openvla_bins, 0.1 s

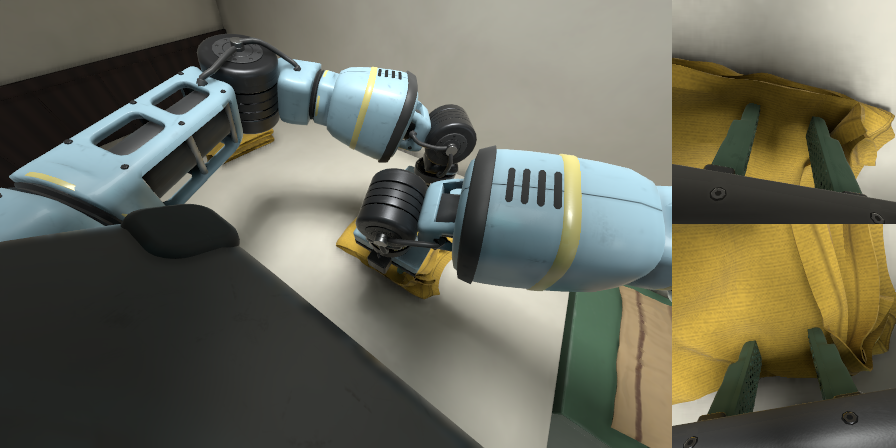R 107 73 445, 20 44 88, 79 45 -41, 40. L 181 -2 505, 4 65 76, 78 45 -43, 40. Base. Head 38 53. Camera 427, 0 -60 -80

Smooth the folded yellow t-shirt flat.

130 129 127 128 128 128 176 130 129 127 128 128 128 176 128 128 128 128 128
